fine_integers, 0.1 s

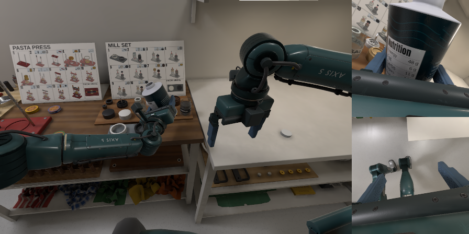R 343 -236 193, 0 0 -100, 0 -100 0, 110. L 616 -102 144, 93 -38 0, -34 -84 42, 79. Base. Camera 112 -22 493, 74 -20 -64, -26 -97 0
34304,-23606,19266,-31407,0,16,11000,61589,-10239,14446,18925,512,17351,7942,0,0,0

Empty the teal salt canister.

34300,-23608,19280,-31415,2,4,11000,61749,-6900,16541,17905,3191,15717,6937,-1,-2,0
